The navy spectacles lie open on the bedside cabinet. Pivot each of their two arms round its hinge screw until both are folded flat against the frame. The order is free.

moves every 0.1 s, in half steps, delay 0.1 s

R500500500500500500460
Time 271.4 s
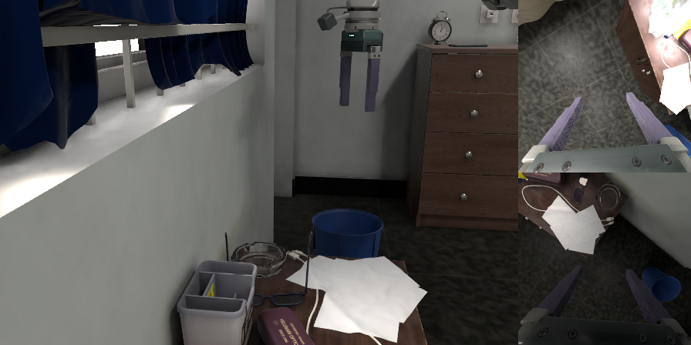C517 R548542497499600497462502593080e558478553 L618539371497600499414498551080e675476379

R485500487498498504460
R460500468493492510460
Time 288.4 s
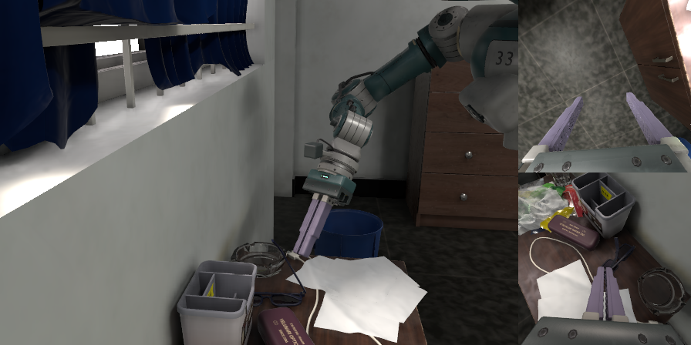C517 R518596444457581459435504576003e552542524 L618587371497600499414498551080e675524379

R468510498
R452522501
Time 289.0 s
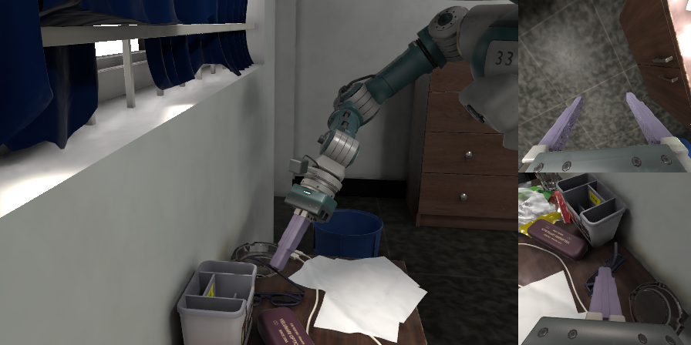C517 R506603444452577458435500576000e552544521 L618587371497600499414498551080e675524379

R480540499
R488532501
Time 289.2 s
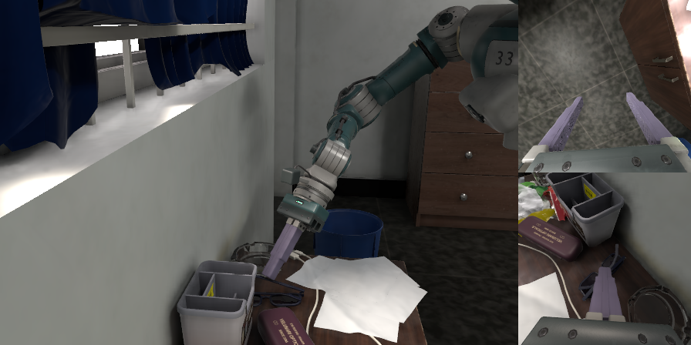C517 R503607443452577458435500576000e553545518 L618587371497600499414498551080e675524379

R494522500
R498514502
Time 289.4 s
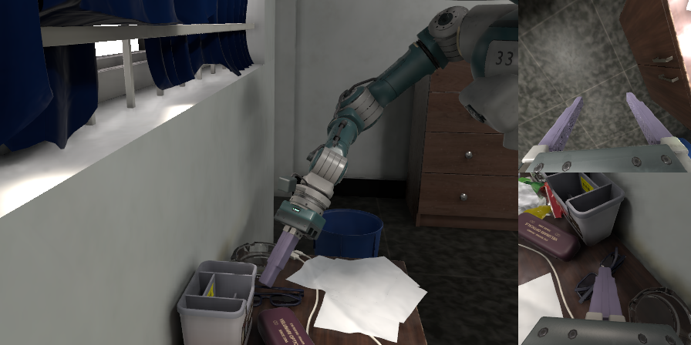C517 R502610443451577458435500576000e553545517 L618587371497600499414498551080e675524379

R500510500
R500508500
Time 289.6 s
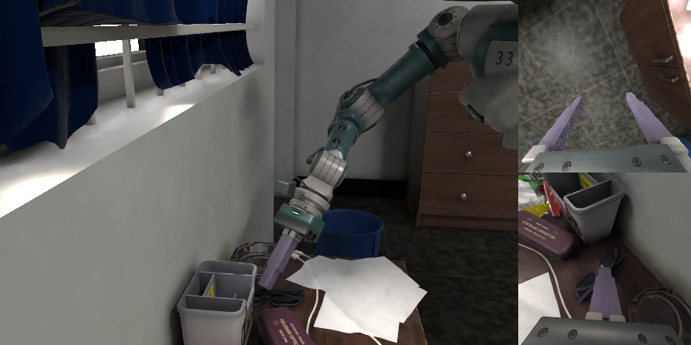C517 R502611444451577458435500576000e554546516 L618587371497600499414498551080e675524379

hold
hold
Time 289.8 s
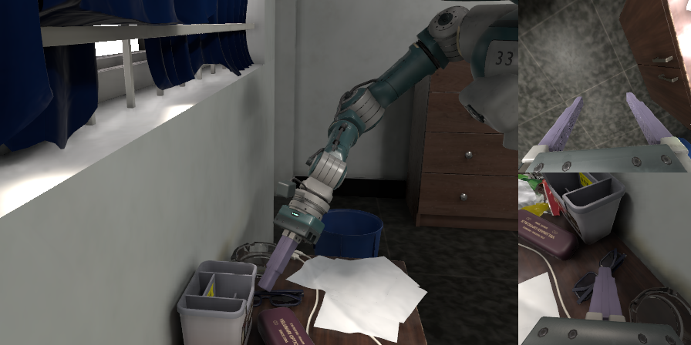C517 R502612443451577458435500576000e554546516 L618587371497600499414498551080e675524379

R500490500
R502478502500500500540
R504462504500500502540
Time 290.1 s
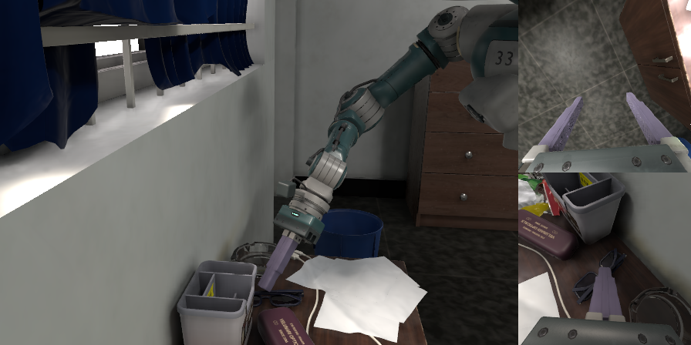C517 R502611444451577458435500576000e554546516 L618587371497600499414498551080e675524379

R506452508500500500540
R513434511500500500540e490484535
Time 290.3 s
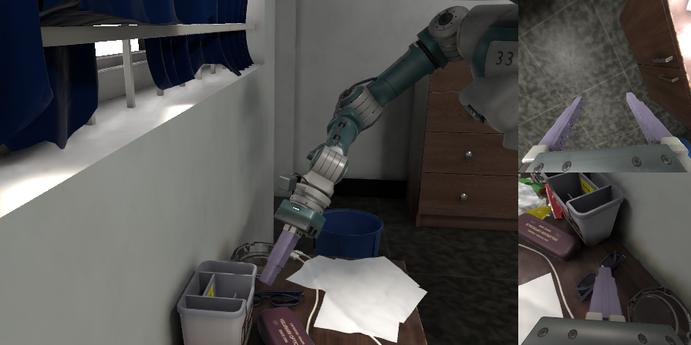C517 R502608444451577458435500576000e553545518 L618587371497600499414498551080e675524379

R519420515500500500540e490480541
R525414520500500500540
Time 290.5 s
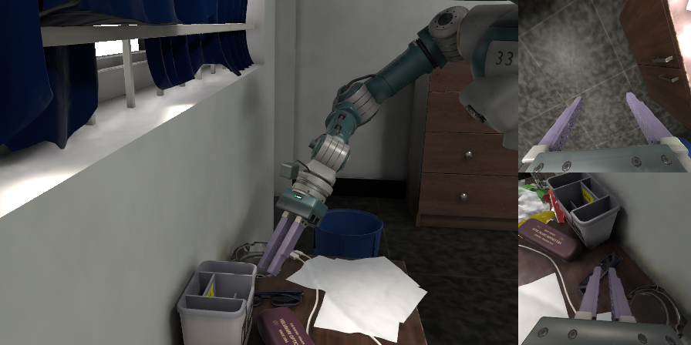C517 R503602445451577458435500576018e552543521 L618587371497600499414498551080e675524379

R530416524500500500540
R532418528500500500534
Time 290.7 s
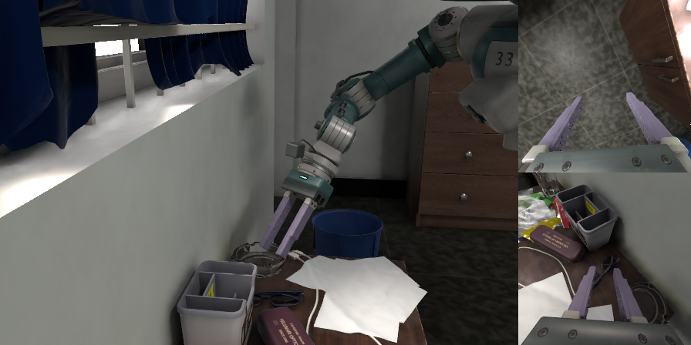C517 R506593447451577458435500576036e551541525 L618587371497600499414498551080e675524379

R534424530
R532436526
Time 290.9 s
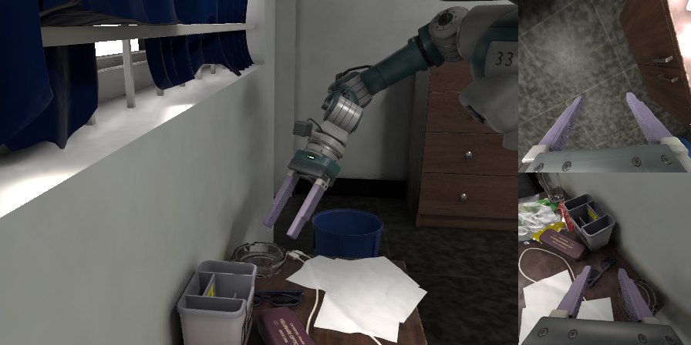C517 R509585450451576458435500576054e550538530 L618587371497600499414498551080e675524379

R525452520
R515474511
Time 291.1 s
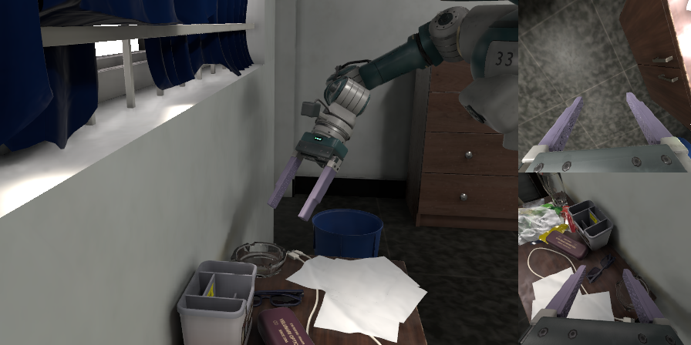C517 R513577453451576458435500576070e549534534 L618587371497600499414498551080e675524379

hold
hold
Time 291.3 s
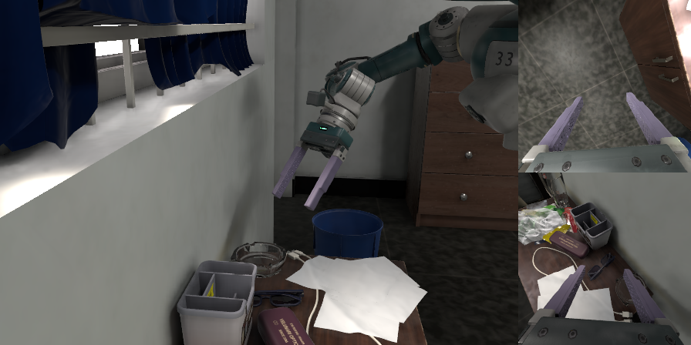C517 R514575454451576458435500576070e549533535 L618587371497600499414498551080e675524379

hold
hold
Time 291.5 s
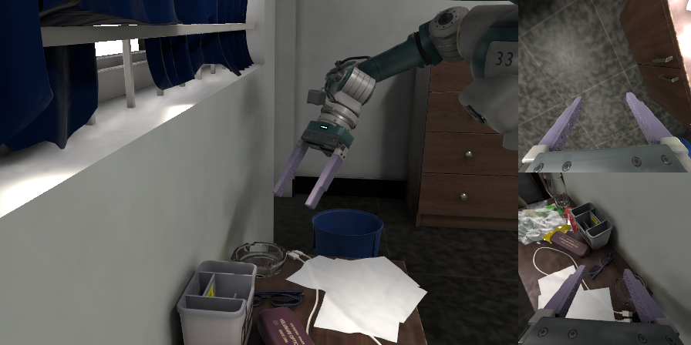C517 R514575454451576458435500576070e549533535 L618587371497600499414498551080e675524379

hold
hold
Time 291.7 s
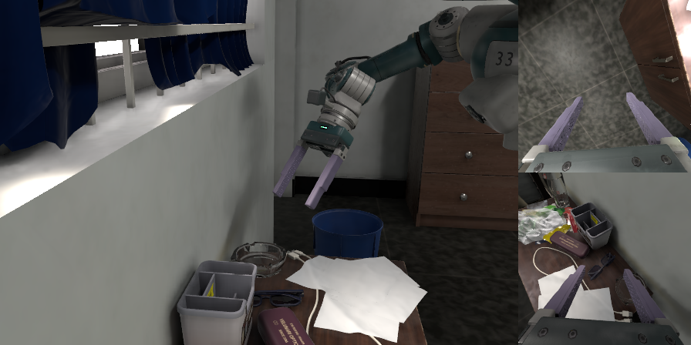C517 R514575454451577458435500576070e549533535 L618587371497600499414498551080e675524379

hold
hold
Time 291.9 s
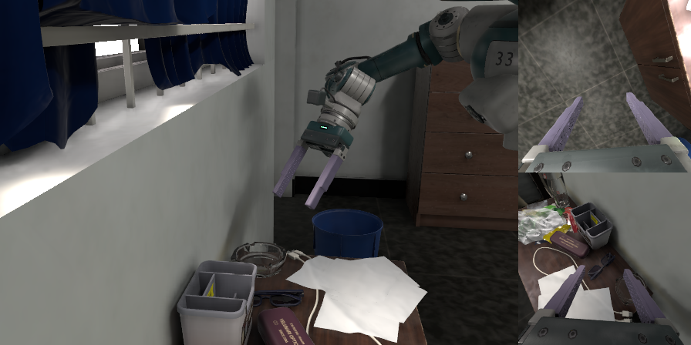C517 R514575454451577458435500576070e549533535 L618587371497600499414498551080e675524379

hold
hold
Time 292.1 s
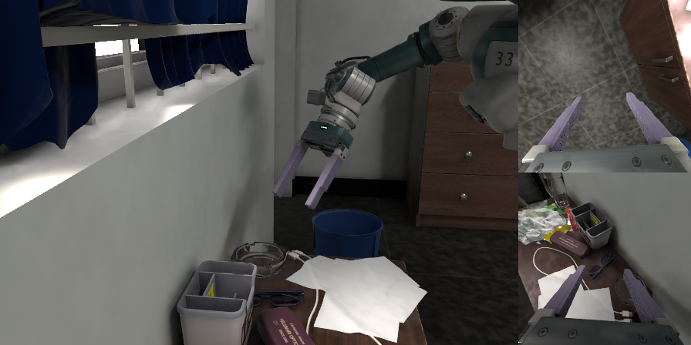C517 R514575454451577458435500576070e549533535 L618587371497600499414498551080e675524379

done
